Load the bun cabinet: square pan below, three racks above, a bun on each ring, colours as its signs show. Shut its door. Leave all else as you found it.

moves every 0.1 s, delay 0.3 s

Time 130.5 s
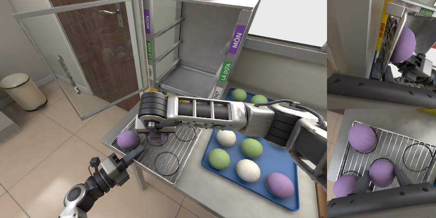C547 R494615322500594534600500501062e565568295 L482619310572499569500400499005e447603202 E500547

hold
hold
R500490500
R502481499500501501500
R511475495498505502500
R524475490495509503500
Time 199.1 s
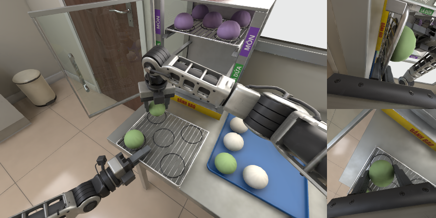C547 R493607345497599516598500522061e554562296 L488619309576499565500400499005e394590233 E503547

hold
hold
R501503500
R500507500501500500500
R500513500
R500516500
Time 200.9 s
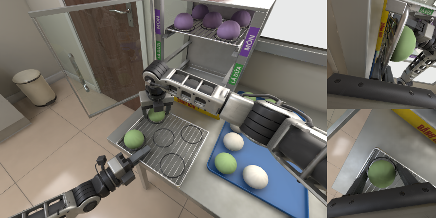C547 R493617346496598517598500522078e554566295 L488619310576499565500400498005e394590233 E503547

R532483475497502499500
R540493466496503499500
R545498462495503499500
R547500462495503499500
R547501462495503499500e550499480
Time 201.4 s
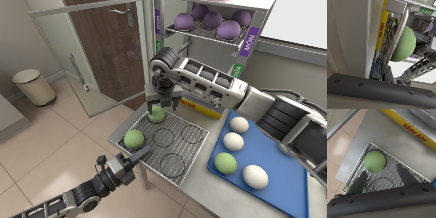C547 R501605339497599516598500521078e564564295 L488619310576498565500400498005e394590233 E503547

R547501461495503499500e550497476
R547502461495503499500e546499471
R546504461495503499500e544498467
R544508463495503499500
R541511466496503499500
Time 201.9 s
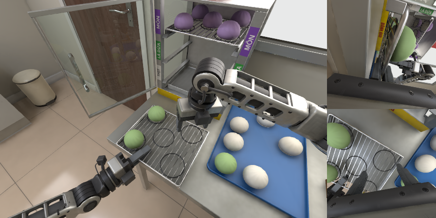C547 R526605318499600509599500515078e591566284 L488619310576499565500400498005e394590233 E503547

R531512474497502500500
R520510483497501500500
R510506491 L500499500
hold
hold
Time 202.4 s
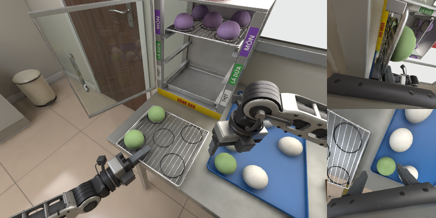C547 R547609300499600502599500510078e611564266 L488619310576499565500400498005e394590233 E503547

hold
R500505500
R500512500
R499520500
R499524501
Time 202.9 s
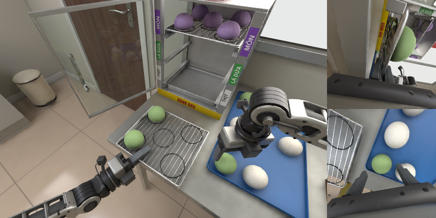C547 R550611298500600500600500510078e613563263 L488619310576499565500400498005e394590233 E503547

R500521500
R500515500500500499500
R500508500
R500502500
hold
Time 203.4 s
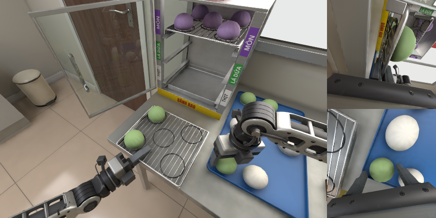C547 R550621298500600500600500510078e612567261 L488619310576499565500400498005e394590233 E503547

R500500499500500500489
R500500500
hold
hold
R500500500
R500503500
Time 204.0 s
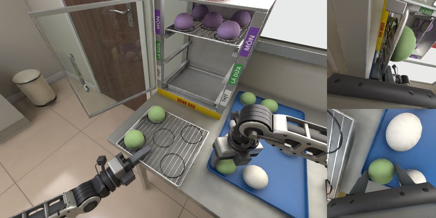C547 R550623298501600500600499510067e612568261 L488619310576499565500400498005e394590233 E503547

R500506500500500501497
hold
hold
R500502500500500500495
hold
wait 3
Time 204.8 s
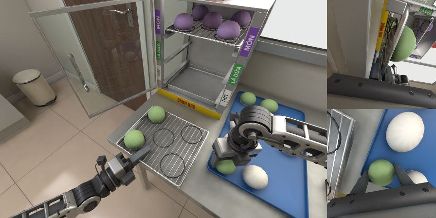C547 R550624298500600500600500510065e612568261 L488619310576499565500400498005e394590233 E503547

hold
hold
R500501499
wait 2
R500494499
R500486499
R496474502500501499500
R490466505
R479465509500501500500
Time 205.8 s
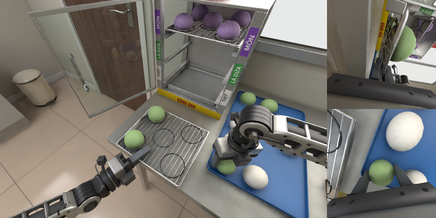C547 R550622298500600500600500510062e612568261 L488619309576499565500400498005e394590233 E503547

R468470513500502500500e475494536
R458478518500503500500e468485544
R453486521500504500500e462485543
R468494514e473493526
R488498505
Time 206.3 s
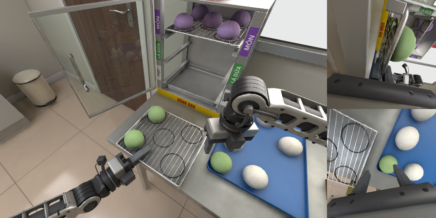C547 R538606303501600500600499507061e605565272 L488619310576499565500400498005e394590233 E503547

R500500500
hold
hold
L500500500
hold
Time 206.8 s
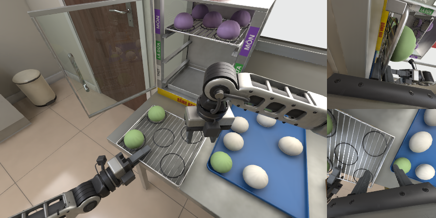C547 R528603307501600500600499504061e594561284 L488619310576499565500400498005e394590233 E503547

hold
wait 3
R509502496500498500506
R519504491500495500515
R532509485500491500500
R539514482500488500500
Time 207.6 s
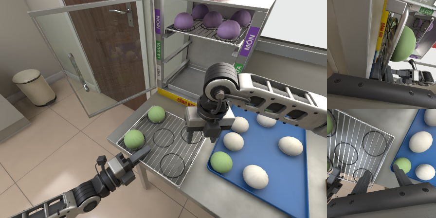C547 R528603307500600500600500504061e595561284 L488619310576499565500400498005e394590233 E503547

R534514484500490501500
R523511489500494501500
R511506495500497500500
R503502498500499499503
hold
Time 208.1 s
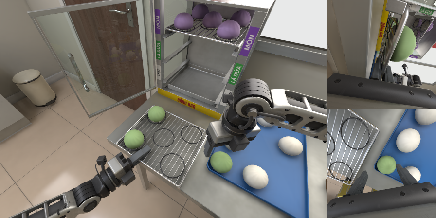C547 R544609300500600500598500520076e609559271 L488619310576499565500400498005e394590233 E503547

hold
hold
hold
R500505500
R500512500
R500520500
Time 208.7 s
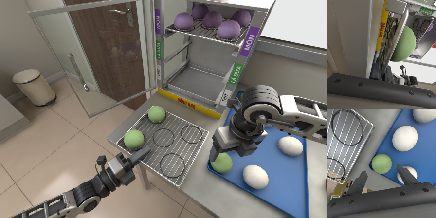C547 R547610298500600500597500522079e612559268 L488619310576499565500400498005e394590233 E503547

R500525500
R500522500
R500515500
R502507500500500501500
R503502500
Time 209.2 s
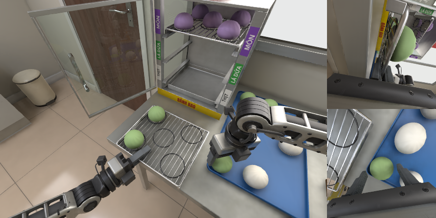C547 R547620299500600500597500522079e611562267 L488619310576499565500400498005e394590233 E503547

R506500502500500500500
R508500502
R508499502 L500498500
R506499501
hold
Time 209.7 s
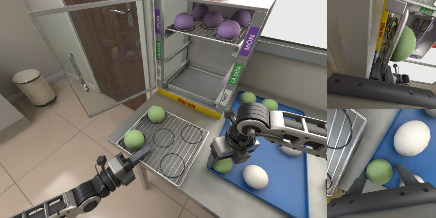C547 R548622299500600500597500522080e612563265 L488619310576499565500400498005e394590233 E503547

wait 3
R499501500
hold
R499501499
R499500499500500500487
hold
